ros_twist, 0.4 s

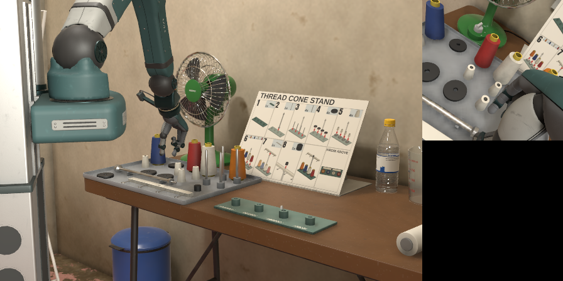R 295 438 852, -28 6 -96, 79 59 -19, 20, tips 15 22 125, 15 71 125, 6 43 74. Base. Camera 114 -1384 1233, 17 97 -19, 99 -17 0

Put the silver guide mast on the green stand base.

twist: {linear: {x: 0.000, y: 0.001, z: -0.080}, angular: {x: 0.00, y: 0.00, z: 0.00}}
gripper: {position: 0.020}
thumb: {thumb_x: 0.000, thumb_y: 0.000, thumb_z: 0.000}
index: {index_x: 0.000, index_y: 0.000, index_z: 0.000}
middle: {middle_x: 0.000, middle_y: 0.000, middle_z: 0.000}
cmd_vel: {linear: {x: 0.000, y: 0.000}, angular: {z: 0.000}}
